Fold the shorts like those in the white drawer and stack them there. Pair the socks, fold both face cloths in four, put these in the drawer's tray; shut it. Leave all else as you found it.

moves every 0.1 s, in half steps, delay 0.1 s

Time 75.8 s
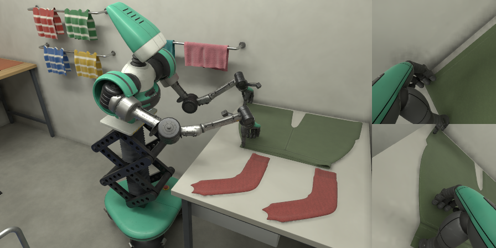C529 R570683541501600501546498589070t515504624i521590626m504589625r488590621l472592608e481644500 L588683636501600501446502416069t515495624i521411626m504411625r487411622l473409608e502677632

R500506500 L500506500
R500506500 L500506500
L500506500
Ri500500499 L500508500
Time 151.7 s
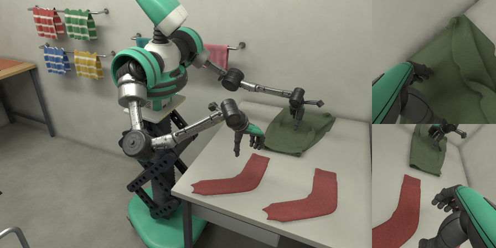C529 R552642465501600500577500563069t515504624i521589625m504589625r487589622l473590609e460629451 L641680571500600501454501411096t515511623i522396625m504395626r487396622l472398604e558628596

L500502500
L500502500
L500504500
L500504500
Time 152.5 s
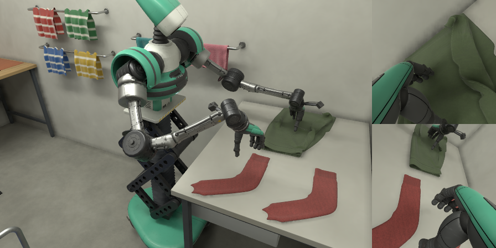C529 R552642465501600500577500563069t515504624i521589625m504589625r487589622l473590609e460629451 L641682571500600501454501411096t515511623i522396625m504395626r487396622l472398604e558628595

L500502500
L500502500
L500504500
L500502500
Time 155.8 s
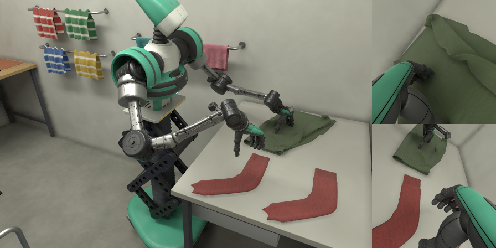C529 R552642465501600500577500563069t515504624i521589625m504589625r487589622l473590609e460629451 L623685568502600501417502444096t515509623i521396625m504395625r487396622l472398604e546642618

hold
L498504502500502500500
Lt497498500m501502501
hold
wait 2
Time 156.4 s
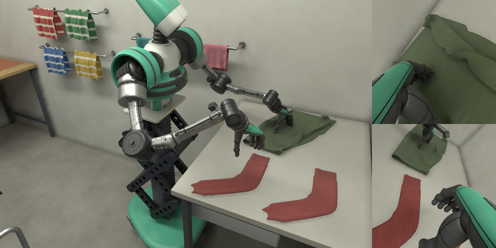C529 R552642465501600500577500563069t515504624i521589625m504589625r487589622l473590609e460629451 L623685568502600501416502446096t515507623i521396625m504395625r487396622l472398604e545642619

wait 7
Lm500503500
hold
Lt498498500
hold
Lm500502501
hold
hold
Lt499499501
hold
hold
hold
Lt499499500
Lm501502500
hold
hold
hold
hold
Lm500501500
hold
hold
hold
hold
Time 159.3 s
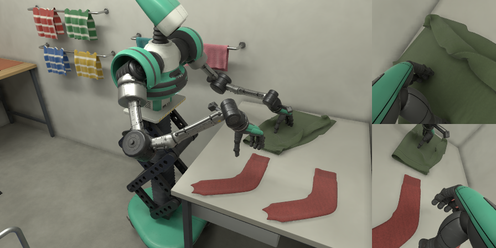C529 R552642465501600500577500563069t515504624i521589625m504589625r487589622l473590609e460629451 L623685568502600501416502446096t515507624i521396625m504396626r487396622l472398604e545642620

hold
Lm500501501
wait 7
Lt499499500
L498506498500502500500m501501500
L495506497500504500500
L491504494500508500500
L484504491500510500500
L482506489500512500500t499501500m500502500
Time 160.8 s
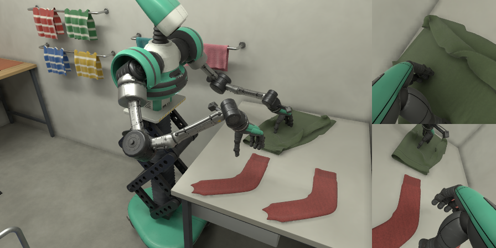C529 R552642465501600500577500563069t515504624i521589625m504589625r487589622l473590609e460629451 L622685567502600501415502448095t516505624i521396625m504395625r487396622l472398604e545642620

L480506491502512500500m500502500
L481506493502514500500
L483506497500514502500m500502500
L486506501500514502500
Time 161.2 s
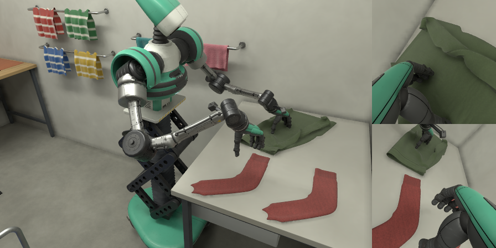C529 R552642465501600500577500563069t515504624i521589625m504589625r487589622l473590609e460629451 L618684565502600501410503456093t516504624i521396625m504396625r487396622l472398604e543643623

L486506502500514500500m500501500
L487506504500514500500
L487504504500514500500
L487506504500516500500m501500500
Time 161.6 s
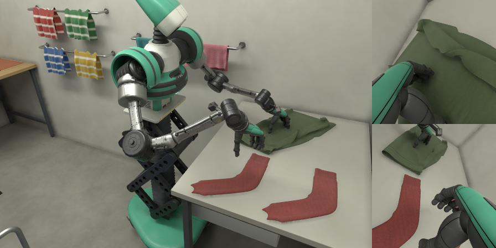C529 R552642465501600500577500563069t515504624i521589625m504589625r487589622l473590609e460629451 L615684566502600500407502465093t517504624i521396625m504397625r487396622l472398604e542642627

L487506506502516500500
L487504506502514500500
L487506506500514500500t497501499
L489506504500516500500m500499500
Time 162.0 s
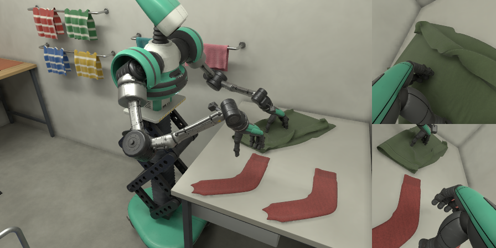C529 R552642465501600500577500563069t515504624i521589625m504589625r487589622l473590609e460629451 L613684567502600501403502476093t517505624i521396625m504397625r487396622l472398604e540642633

L489504506500516500500
L487504506500516500500t496501500
L487506506500514500500m500500501
L489504506500514500500
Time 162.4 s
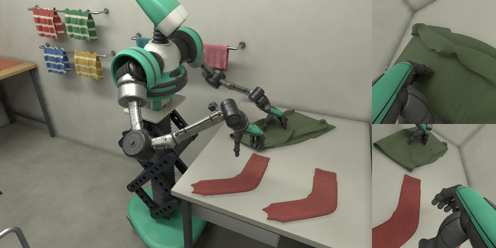C529 R552642465501600500577500563069t515504624i521589625m504589625r487589622l473590609e460629451 L611684567502600500401502485094t516504624i521396625m504395625r487396622l472398604e539641637

L489506508500516502500
L489506508500516502500
L489504508500514500500m500502500
L489504508500514500500
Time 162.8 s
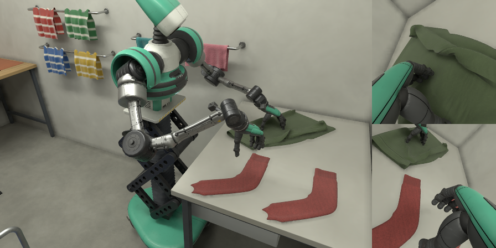C529 R552642465501600500577500563069t515504624i521589625m504589625r487589622l473590609e460629451 L608684569502600500400502496094t515504624i521396625m504394626r487396622l472398604e538639641

L489506508500516500500t498502499m501502500
L489506506500516500500
L489504506500516502500
L489504508500514502500t499502500
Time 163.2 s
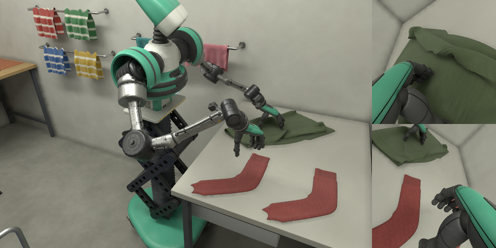C529 R552642465501600500577500563069t515504624i521589625m504589625r487589622l473590609e460629451 L606684570503600500400503506093t515504624i521396625m503395625r487396622l472398604e537636646

L491506508500514500500
L491504508500516500500m501502500
L489504508500516502500
L490506510500514502500
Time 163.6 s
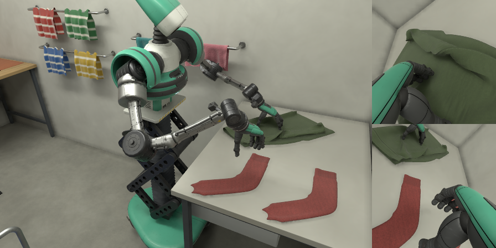C529 R552642465501600500577500563069t515504624i521589625m504589625r487589622l473590609e460629451 L604684571502600500402502518094t516505624i521396625m504396625r487396622l472398604e536633651

L492506510500514500500
L491504508500514500500
L493504507500512500500
L495506505500508500500m501501501
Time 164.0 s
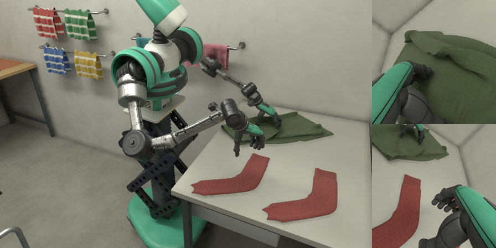C529 R552642465501600500577500563069t515504624i521589625m504589625r487589622l473590609e460629451 L602684572502600500404502527093t516504624i521396625m504396625r487396622l472398604e536630654

hold
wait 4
Lt497502499
hold
hold
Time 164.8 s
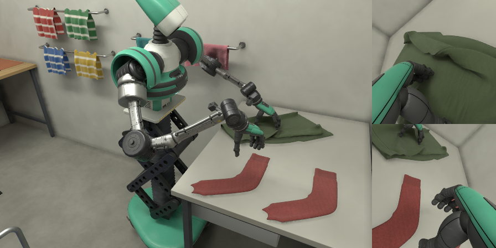C529 R552642465501600500577500563069t515504624i521589625m504589625r487589622l473590609e460629451 L602684573503600500405503530093t516504624i521396625m504396626r487396622l472398604e535629655

hold
hold
Lt498501500
hold
hold
Lm501501500
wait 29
L502488502500498502500
